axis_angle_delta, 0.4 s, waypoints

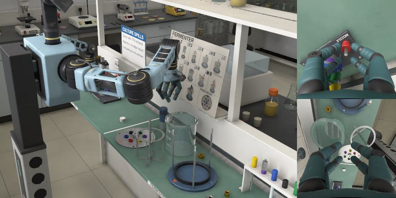R 439 -307 298, 1 4 -100, -99 -12 -1, 19, tips 19 -17 132, 19 17 131, -19 17 131, -19 -17 131. L 456 582 71, 6 -6 -100, 57 82 -1, 19, tips 19 17 131, 19 -18 131, -19 -16 131, -19 17 131. Base. Camera -375 -1495 925, 47 78 -41, 86 -51 0

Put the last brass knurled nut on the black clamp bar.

right position: 3.1 -7.5 -9.9; rotation: 0.12 -0.21 0.97 17.0; gripper: 1.9; thumb: 0.0 0.0 0.0; index: 0.0 0.0 0.0; middle: 0.0 0.0 0.0; ring: 0.0 0.0 0.0
left position: -6.6 -2.1 7.3; rotation: 0.64 0.77 0.00 0.9; gripper: 1.8; thumb: 0.0 0.0 0.0; index: 0.0 0.0 0.0; middle: 0.0 0.0 0.0; ring: 0.0 0.0 0.0
base: 0.0 0.0 0.0
